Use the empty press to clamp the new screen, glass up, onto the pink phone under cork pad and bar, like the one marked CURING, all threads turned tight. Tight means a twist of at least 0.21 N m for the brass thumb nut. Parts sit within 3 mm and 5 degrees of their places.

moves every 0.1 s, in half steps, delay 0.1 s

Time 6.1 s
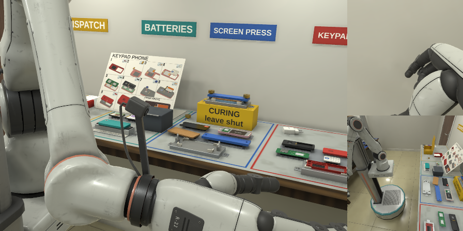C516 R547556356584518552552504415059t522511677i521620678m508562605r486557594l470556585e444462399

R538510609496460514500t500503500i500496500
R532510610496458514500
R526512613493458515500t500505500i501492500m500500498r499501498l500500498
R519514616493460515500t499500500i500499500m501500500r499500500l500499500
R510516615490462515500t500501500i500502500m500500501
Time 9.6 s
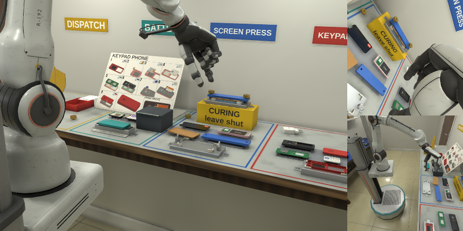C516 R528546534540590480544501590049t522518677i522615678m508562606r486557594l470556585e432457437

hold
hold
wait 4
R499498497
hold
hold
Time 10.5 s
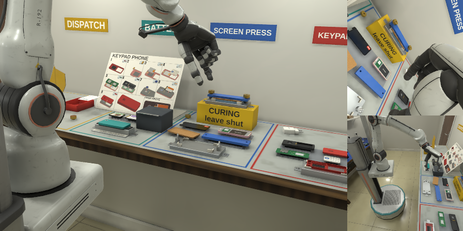C516 R527546535540590481543500590049t522518677i522615678m508562606r486557594l470556585e432457437

hold
R498504499
R498514499e498516499
R498528499e498532499
R501540498e498542499
R501548498e500544500
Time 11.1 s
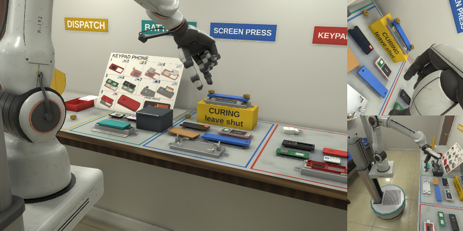C516 R527552535540590481543500590049t522518677i522615678m508562606r486557594l470556585e432462437

R498552499e502542501
R498544499e500542500
R500538500e498540499
R501540498e498540499
R499540497e498540499
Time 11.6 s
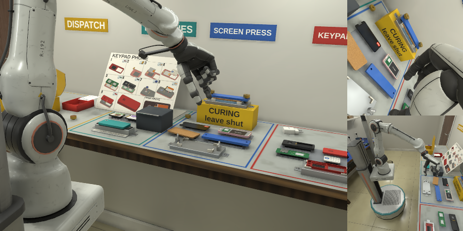C516 R527565535540590481543500590049t522518677i522615678m508562606r486557594l470556585e432474437

R498540499e498540499
R498538499e498540499
R500538500e498540499
R501538498e498540499
R499538497e498540499
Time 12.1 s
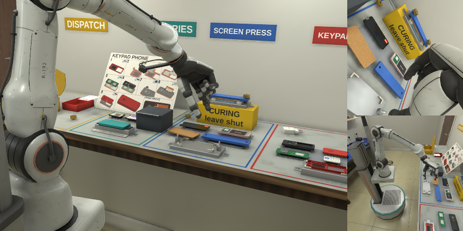C516 R527576535540590481543500590049t522518677i522615678m508562606r486557594l470556585e432485437

R498538499e498540499
R498532499e498540496
R500520500e498534496
hold
hold
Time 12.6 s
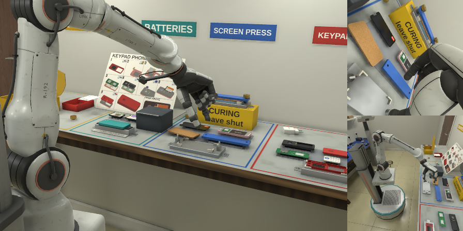C516 R527584535540590481543500590049t522518677i522615678m508562606r486557594l470556585e432494437

hold
hold
hold
R509504508501500498500
R521508520
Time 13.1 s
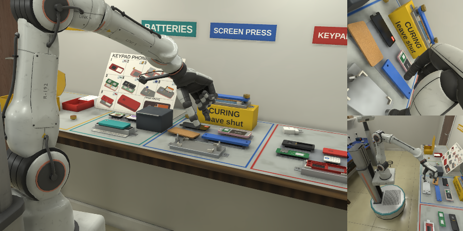C516 R528584536540589481543500590049t522518677i522615678m508562606r486557594l470556585e432494438

R535512534500502500500
R548516547501502498500
R561520557500502496500
R567522563500504496500
R567522566502504497500
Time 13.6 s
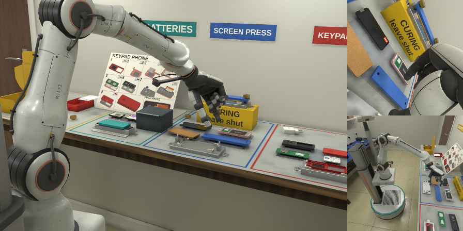C516 R542588549541589479545500589049t522518677i522615678m508562606r486557594l470556585e444499453

R567522566503502495500
R567520563502502494500
R561518557502502494500
R550514548503502495500
R537510535
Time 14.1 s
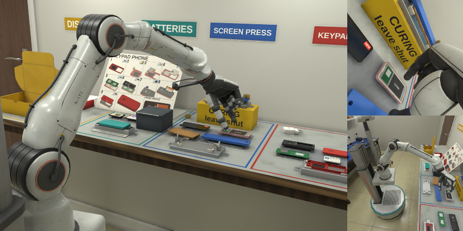C516 R559595566542588478548499588049t522518677i522615678m508562606r486557594l470556585e458512470

R524504522
R512500510502500497500
hold
R500496500
hold
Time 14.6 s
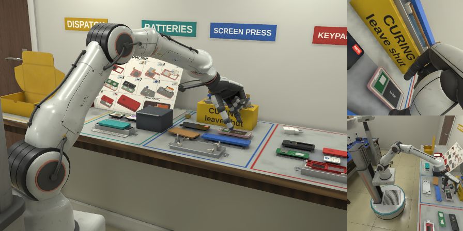C516 R562595569543588478548498588049t522518677i522615678m508562606r486557594l470556585e460515473

hold
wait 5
R497508501
R498522503
R498534503
R497536501
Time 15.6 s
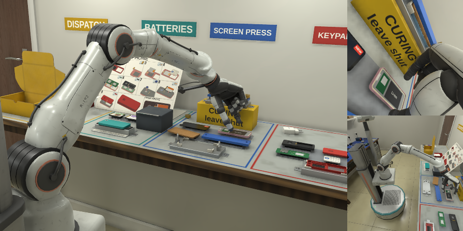C516 R562599570543588479548498588049t522518677i522615678m508562606r486557594l470556585e461516474

R498526499
R498514499
hold
hold
R499498497
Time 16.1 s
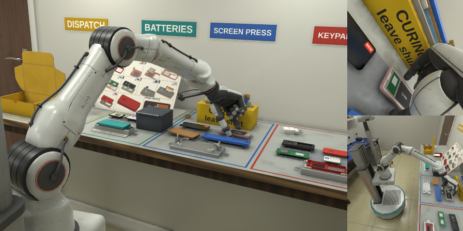C516 R562604570543588479548498588049t522518677i522615678m508562606r486557594l470556585e461517475

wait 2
R498498499
Rt500506500i500495500
hold
Ri500495500
Rt500504500i500495500
Rt500504500i500495500
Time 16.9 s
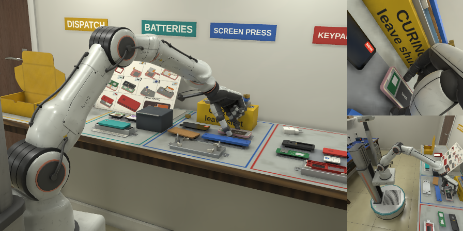C516 R562604570543588479548498588041t522523677i522610678m508562606r486557594l470556585e461517475

Ri500495500
Rt500504500i500495500
Rt499505500i499495500
Rt500501500i500499500
Rt500506499i500494499m500500498r500500498l500500498
Rt501511498i501488498m500499495r500500496l500500496
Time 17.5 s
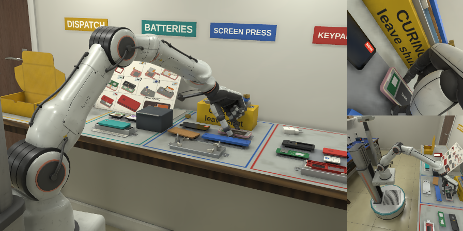C516 R562604570543588479548498588034t522528677i522605678m508562605r486557593l470556584e461517475

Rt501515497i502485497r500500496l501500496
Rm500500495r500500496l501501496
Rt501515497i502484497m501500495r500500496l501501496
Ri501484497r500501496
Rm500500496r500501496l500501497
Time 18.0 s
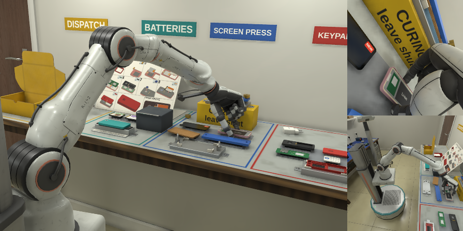C516 R562604570543588479548498588032t522529676i522604678m509561597r486557586l470557578e461517475

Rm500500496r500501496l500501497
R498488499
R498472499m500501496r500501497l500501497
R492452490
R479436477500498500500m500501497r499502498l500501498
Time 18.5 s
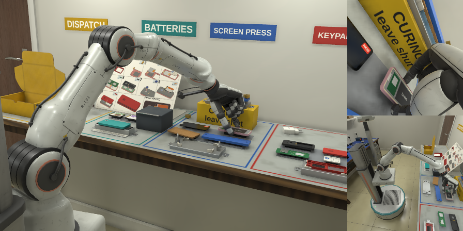C516 R562599569543588479548498588019t522538675i523593676m509562591r486558581l469559574e460515473

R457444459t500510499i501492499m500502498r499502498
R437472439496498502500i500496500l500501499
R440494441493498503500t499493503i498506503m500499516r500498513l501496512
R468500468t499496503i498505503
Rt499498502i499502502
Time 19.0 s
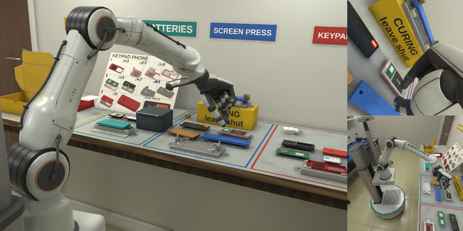C516 R550592558544587478546499589015t522541676i522592678m509561602r486557591l470555582e450505462

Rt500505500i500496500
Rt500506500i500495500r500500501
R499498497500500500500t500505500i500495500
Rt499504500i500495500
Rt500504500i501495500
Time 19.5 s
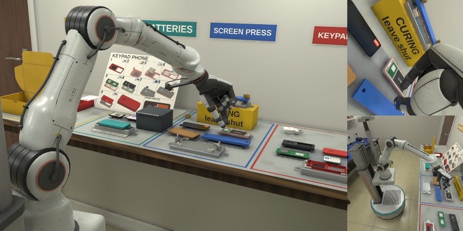C516 R550592558543587477546500589004t521548677i522585678m509562605r486557594l470555585e451505462

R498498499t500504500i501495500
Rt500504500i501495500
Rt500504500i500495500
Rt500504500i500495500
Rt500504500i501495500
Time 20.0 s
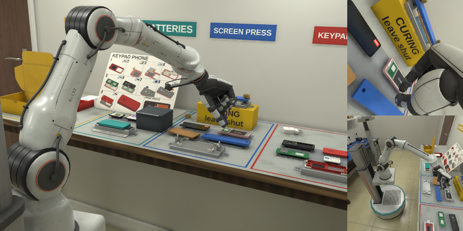C516 R550592558543587477546500589000t522554677i523578679m509562605r486557594l470555585e451505462

R500498500t500497500i500504500
R509498508t500491500i499511500
R521498520t500485500i498517500
R534498533503502499500t500483500i498518500
R543498541506504499500t500482500i499518500
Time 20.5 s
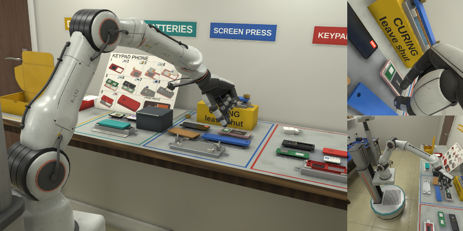C516 R554592562543588478547500588015t522541677i522592678m509562606r486557594l470555585e454508466

R544502539t500482500i500518500
R535506531t500483500i500517500
R520506517
R509506508
hold
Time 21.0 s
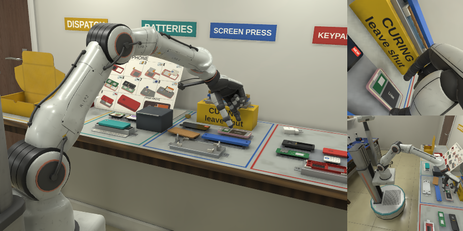C516 R562594570542588478548499588048t521519677i522614678m509562606r486557594l470555585e460515473

hold
R499498497501500498500
hold
hold
R497510498
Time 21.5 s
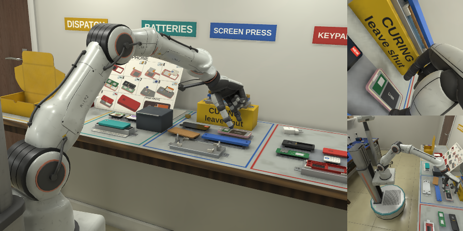C516 R563594570543588479548498588048t522519677i522615678m509562606r486557594l470555585e460515473

R497526498
R498538499500502500500
R498538499
R497530498
R497516498
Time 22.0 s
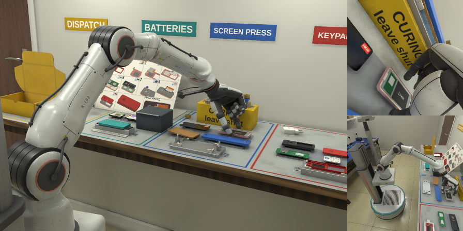C516 R562603570543588478549498587048t522519677i522615678m509562606r486557594l470555585e461517475

hold
hold
hold
Rt500508500i500495500
hold
Ri500495500
